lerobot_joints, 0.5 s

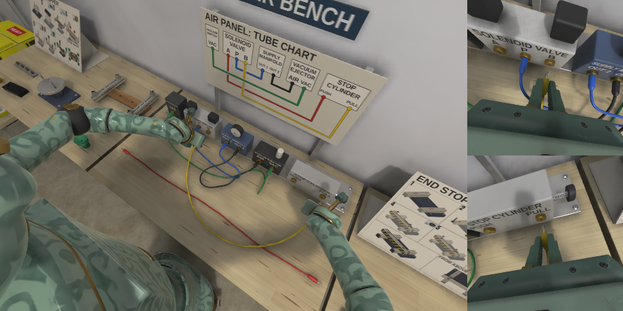R joints 90 54 -118 88 58 -39 -105, 594 -365 61, 60 -1 -80, -2 -100 0, 12. L joints 70 33 -87 90 57 -77 -88, 592 168 63, 57 3 -82, 3 -100 -1, 12. Torso joints 383. Base. Camera 193 -231 811, 46 27 -85, 56 -83 4
{"right_j1.pos": 89.7, "right_j2.pos": 54.2, "right_j3.pos": -117.6, "right_j4.pos": 88.1, "right_j5.pos": 57.5, "right_j6.pos": -39.0, "right_j7.pos": -104.7, "right_grip.pos": 11, "left_j1.pos": 70.0, "left_j2.pos": 33.1, "left_j3.pos": -87.0, "left_j4.pos": 90.0, "left_j5.pos": 57.4, "left_j6.pos": -76.9, "left_j7.pos": -88.0, "left_grip.pos": 11, "t1.pos": 383.3, "forward.pos": 0.0, "left.pos": 0.0, "turn_left.pos": 0.0}

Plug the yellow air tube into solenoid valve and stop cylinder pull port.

{"right_j1.pos": 89.3, "right_j2.pos": 53.9, "right_j3.pos": -117.9, "right_j4.pos": 87.1, "right_j5.pos": 57.5, "right_j6.pos": -37.3, "right_j7.pos": -106.3, "right_grip.pos": 0, "left_j1.pos": 69.7, "left_j2.pos": 33.0, "left_j3.pos": -87.3, "left_j4.pos": 89.0, "left_j5.pos": 56.8, "left_j6.pos": -74.9, "left_j7.pos": -89.8, "left_grip.pos": 0, "t1.pos": 383.4, "forward.pos": -0.2, "left.pos": 0.0, "turn_left.pos": 0.0}
